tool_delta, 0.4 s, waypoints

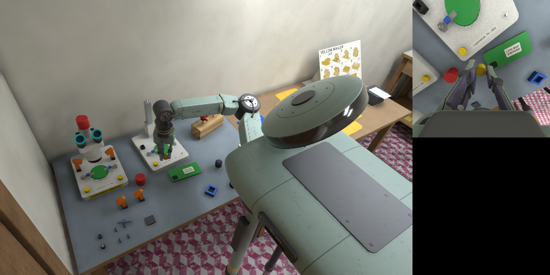R -125 909 826, 0 100 0, 100 0 -6, 20. Base. Camera 1036, 4 69 72, 100 -6 0

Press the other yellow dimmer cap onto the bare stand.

R590550529499501540480 B500500500
